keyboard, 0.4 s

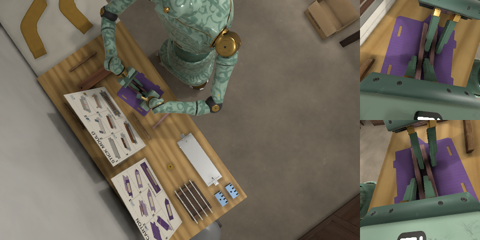R -224 1508 271, 56 69 -45, -62 0 -78, 19. L -203 1504 220, -50 78 38, 62 1 79, 19. Base. Camera 1528, 1 100 5, 100 -1 0

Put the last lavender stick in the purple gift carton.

R> d1 r17 s7 L> d48 r40 s15 q3
